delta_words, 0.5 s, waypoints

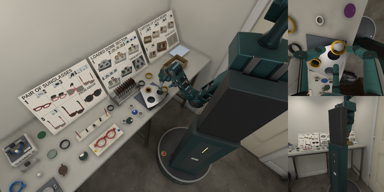R 157 878 703, -1 100 0, 44 0 -90, 64, tips 0 -40 152, 35 20 152, -35 20 153. Base. Camera 965, 2 82 57, 100 -2 0

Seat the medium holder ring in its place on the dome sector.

R right 13 down 1 away 1 ccw 1 open 1t500500500i499500500m500500500 B500500500
